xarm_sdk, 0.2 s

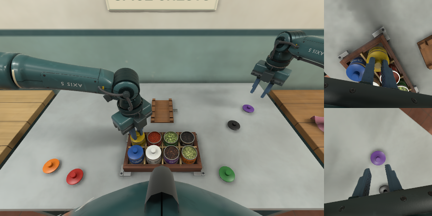R 587 -406 104, 0 0 -100, -70 -71 0, 32. L 396 85 80, 0 0 -100, 71 -71 0, 15. Base. Head 0 46. Camera 110 0 501, 70 0 -72, 0 -100 0
right.set_servo_cartesian([586.5, -406.0, 104.3, -179.9, 0.0, -44.8])
right.set_gripper_position(246)
left.set_servo_cartesian([395.7, 84.9, 79.8, 179.9, 0.0, 45.1])
left.set_gripper_position(117)
base.move(0.0, 0.0, 0.0)
head.move(-0.1, 45.9)

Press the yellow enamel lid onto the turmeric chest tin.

right.set_servo_cartesian([586.3, -406.2, 103.9, -179.9, 0.0, -44.8])
left.set_servo_cartesian([395.7, 84.9, 77.8, 179.9, 0.0, 45.2])
left.set_gripper_position(249)
